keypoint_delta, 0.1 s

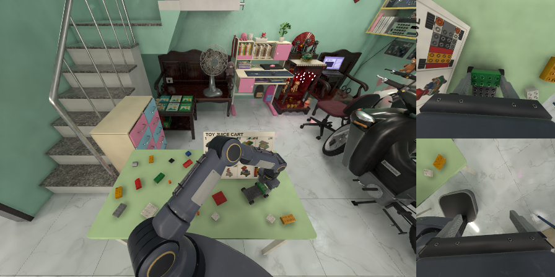R 503 490 -33, 0 100 1, 87 1 -50, 110. L 312 735 398, 1 100 1, 38 1 -92, 63. Base. Camera 1505, 0 67 74, 100 0 0

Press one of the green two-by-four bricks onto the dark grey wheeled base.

R501500501500500500500500500 L499502499493499510502499488 B500500500
